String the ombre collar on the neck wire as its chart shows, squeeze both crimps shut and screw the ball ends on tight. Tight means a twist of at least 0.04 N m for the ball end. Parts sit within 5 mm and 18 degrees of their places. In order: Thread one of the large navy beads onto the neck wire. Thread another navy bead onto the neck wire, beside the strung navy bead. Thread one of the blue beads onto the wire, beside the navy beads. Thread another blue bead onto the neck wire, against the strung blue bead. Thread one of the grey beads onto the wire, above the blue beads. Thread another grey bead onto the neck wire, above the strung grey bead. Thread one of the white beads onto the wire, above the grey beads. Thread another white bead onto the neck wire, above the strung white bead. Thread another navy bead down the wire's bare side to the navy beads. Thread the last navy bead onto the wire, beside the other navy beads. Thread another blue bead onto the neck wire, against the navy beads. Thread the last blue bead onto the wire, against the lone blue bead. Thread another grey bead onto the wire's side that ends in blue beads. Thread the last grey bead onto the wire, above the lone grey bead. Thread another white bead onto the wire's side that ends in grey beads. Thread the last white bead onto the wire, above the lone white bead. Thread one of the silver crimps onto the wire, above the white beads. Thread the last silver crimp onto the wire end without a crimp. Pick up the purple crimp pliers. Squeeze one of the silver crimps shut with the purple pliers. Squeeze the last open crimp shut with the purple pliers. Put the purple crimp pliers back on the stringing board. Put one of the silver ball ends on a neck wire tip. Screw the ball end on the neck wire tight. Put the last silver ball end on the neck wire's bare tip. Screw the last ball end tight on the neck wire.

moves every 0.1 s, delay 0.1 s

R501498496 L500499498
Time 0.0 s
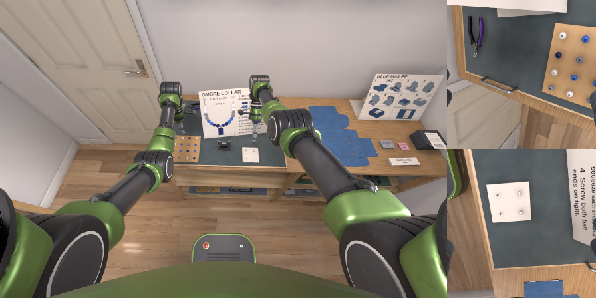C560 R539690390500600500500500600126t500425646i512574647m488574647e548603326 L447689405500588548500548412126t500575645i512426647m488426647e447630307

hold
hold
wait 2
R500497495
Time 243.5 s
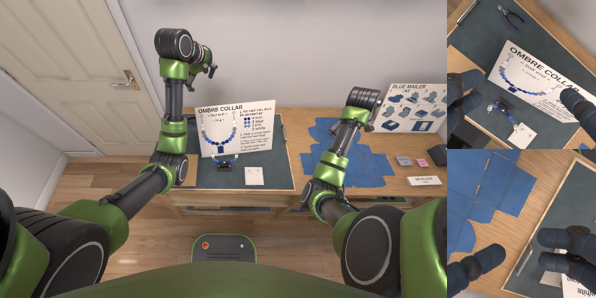C560 R625662364496600496415494448026t500478629i512521630m488521630e578642286 L479617392491594532581489557072t500545645i512457647m488456646e459629306

R473511505500495500500t500501500i500499500m500499500 L498481493506500499500
R457518508501492499500t500504498i500497499m500498499 L497476492508500499500
R446522509501490499500t500501500i500500501m500500501 L496478492507500499500
R437526508501488499500t500502500i500498500m500498500 L497486494
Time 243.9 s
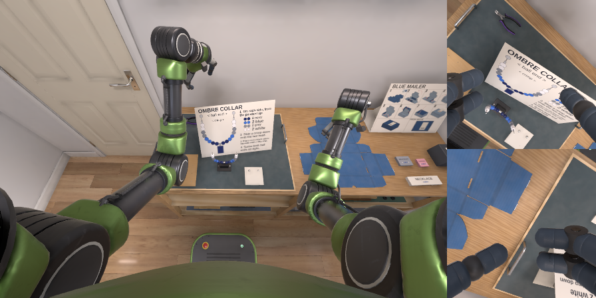C560 R617666366497600496418495443022t500480629i512519630m488519630e574643285 L478612391492592537581485556072t500545645i512457647m488456646e458630306

R431530506501487499500t500500502i500498501m500498501 L498493497502500499500
R428532502501486499500t500501500i500498500m500499500
R427532498502486500500t500500501i500500501
R428533494502485500500i500499500m500499500
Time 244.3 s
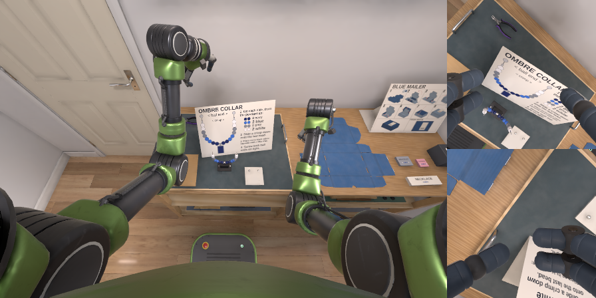C560 R594676369499600496428497431019t500482629i512517631m488518631e565648278 L478608390492591541581482555072t500545645i512457647m488456646e459630306

R429534489502485500500i500499500
R431536485501485500500i500500499
R432538481501486500500
R436542478501486500500
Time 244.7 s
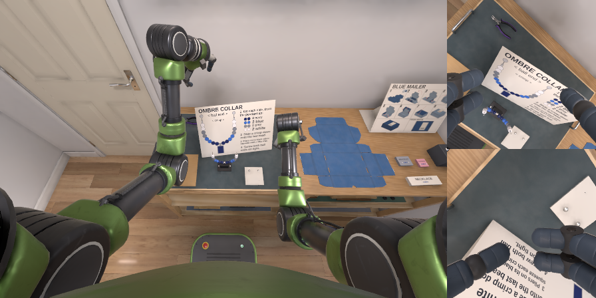C560 R568689366501600498442499419018t500481630i512517631m488517630e557651267 L478608390493591541581482555072t500545645i512457647m488456646e459630306

R440546476502486501500
R448550475502487501500
R456553475501488501500
R469552478501491501500
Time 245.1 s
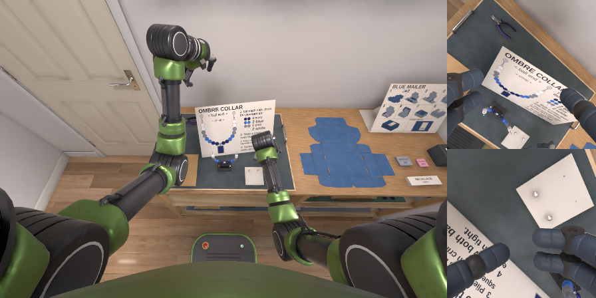C560 R546706358501600500457500410019t500481630i512517630m488517630e555653257 L478609390493591541581482555072t500545645i512457647m488456646e459630306

R480548482501494501500
R489538488500496501500
R495528492500498501500
R498516496
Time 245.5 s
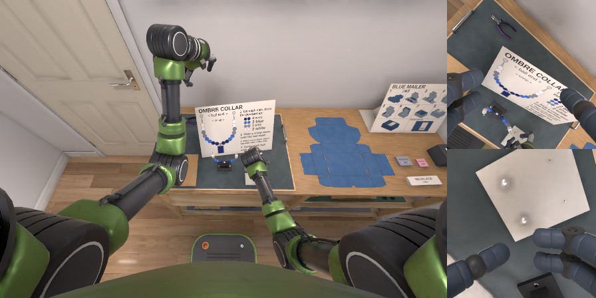C560 R537723351501600500465500406019t500481630i512517630m488517630e555654252 L478609390493591541581482555072t500545645i512457647m488456646e459630307

hold
hold
hold
hold
hold
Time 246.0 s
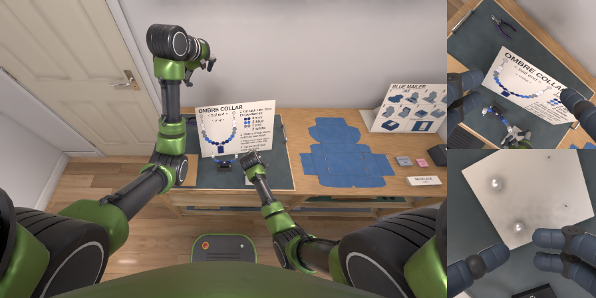C560 R536728350500600500466500406019t500481630i512517630m488517630e555654252 L478609390493591541581482555072t500545645i512457647m488456646e459630307

R501499499
hold
R501499499
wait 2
R501507500
R501514501
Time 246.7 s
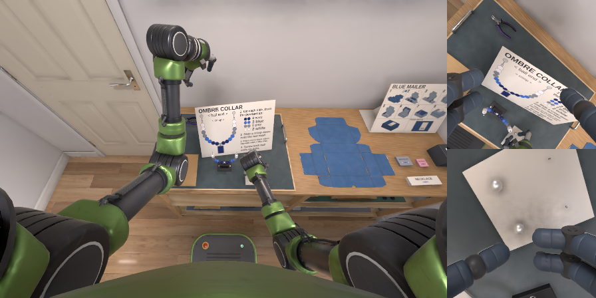C560 R537727350500600500466500406019t500481630i512517630m488517630e555654252 L478609390493591541581482555072t500545645i512457647m488456646e459630306

R500520501
R500520501
R500516500
R500509500
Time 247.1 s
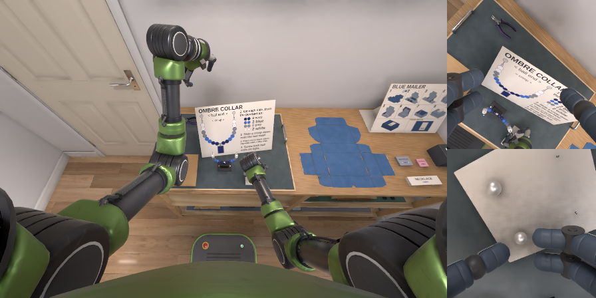C560 R537734351500600500466500406019t500481630i512517630m488517630e554654254 L478609390493591541581482555072t500545645i512457647m488456646e459630306

hold
R500501499
Ri500500501
Rt500505500i500496501m500495500
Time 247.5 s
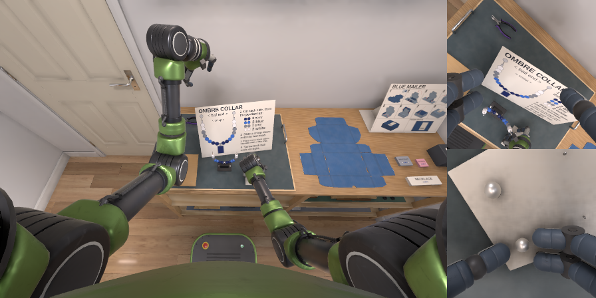C560 R537736351500600500466500406018t500482630i512517630m488517630e554654255 L478608390493591541581482555072t500545645i512457647m488456646e459630307

R500501499 L500500499
Rt500505500i500495500m500495500
Rt500505500i500494499m500495500
Rt500505500i500494499m500495500
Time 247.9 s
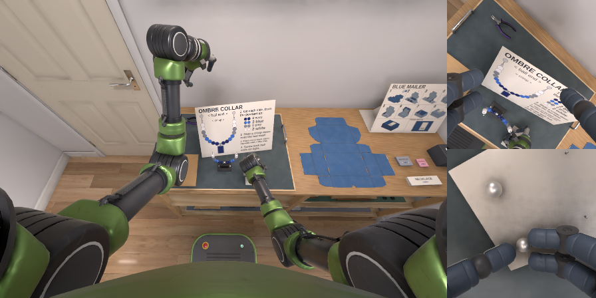C560 R537736351500600500466500406008t500487629i512513631m488512631e554654255 L478609390493591541581482555072t500545645i512457647m488456646e459630306

Rt500504500i500495500m500495500
Rt500499500i500501500m500495500
Rt500501500i500499499m500500499
Rt500503499i500497498m500500499
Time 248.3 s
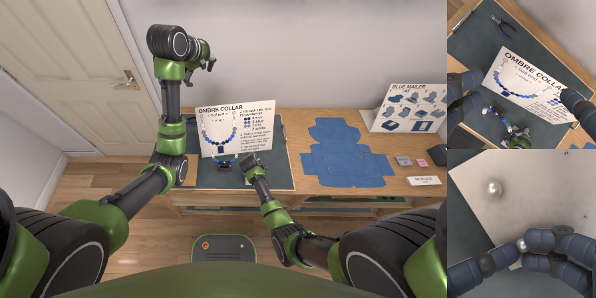C560 R537736351500600500466500406002t500490629i512511631m488506631e554654255 L479609390493591541581482555072t500545645i512457647m488456646e459630306

Rt500504498i500496498m500500499
Ri500496498m500499499
Ri500495498
hold
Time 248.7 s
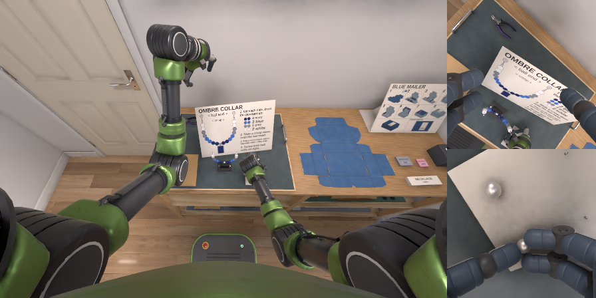C560 R537736351500600500466500406000t500491628i512511631m488506629e554654255 L478609390493591541581482555072t500545645i512457647m488456646e459630306

Rm500499500
hold
hold
R500499499
R500497499
